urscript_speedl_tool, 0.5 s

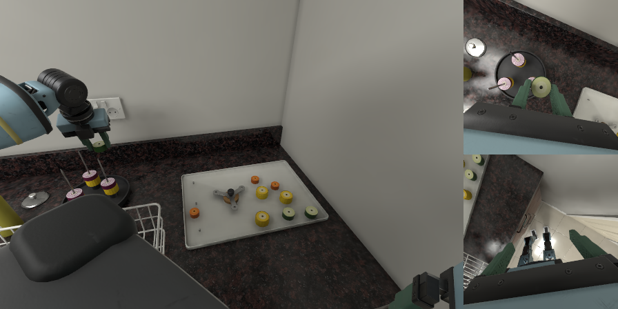R 240 283 60, 10 99 14, 82 0 -57, 110. L -413 335 549, -12 93 34, 93 -1 36, 38. Base. Head 35 34. Camera 554, 0 56 83, 100 0 0

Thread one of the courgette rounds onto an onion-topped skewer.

speedl(in_tool([0.000, 0.000, 0.000, 0.00, 0.00, 0.00]), a=5) # right
rq_move(0) # right
speedl(in_tool([0.051, -0.151, 0.019, 0.00, 0.00, 0.00]), a=5) # left
rq_move(190) # left
set_base([0.000, 0.000, 0.000])
set_head([0.00, 0.00])
